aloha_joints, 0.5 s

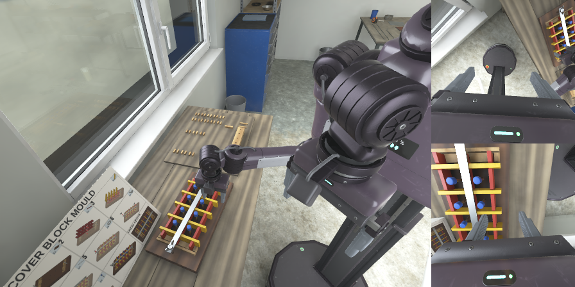R joints -8 -2 25 108 6 -99 110, 369 -383 145, 0 -1 -100, -63 78 0, 60. L joints 159 4 -126 110 -34 55 -157, 375 -24 520, 0 0 -100, 0 -100 0, 110. Torso joints 896. Base. Camera 602 56 854, -38 -64 -66, -84 55 -5
[2.775, 0.062, -2.198, 1.924, -0.600, 0.957, -2.748, 1.00, -0.139, -0.044, 0.444, 1.878, 0.098, -1.731, 1.918, 0.55, 0.896, 0.000, 0.000, 0.000]

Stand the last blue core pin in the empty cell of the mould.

[2.773, 0.060, -2.198, 1.922, -0.600, 0.957, -2.749, 1.00, -0.258, -0.022, 0.207, 2.028, 0.151, -1.774, 2.108, 0.55, 0.896, 0.000, 0.000, 0.000]
